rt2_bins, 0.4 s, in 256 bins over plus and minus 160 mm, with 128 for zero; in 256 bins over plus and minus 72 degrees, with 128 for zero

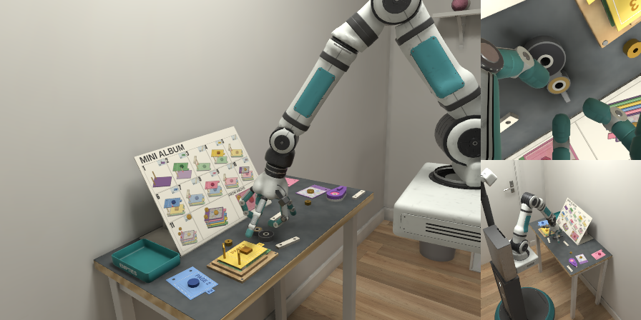R 530 182 853, 27 11 -96, 96 -8 27, 42, tips 0 -29 133, 111 -36 131, 17 23 133, -16 23 133, -111 -36 131. Base. Camera -28 1002 1339, 58 -76 -29, -81 -58 -7

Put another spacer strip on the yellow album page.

0 145 54 123 118 146 149 187 128 128 128 129 127 128 128 128 128 128 128 128 128 128 128 128 128 128
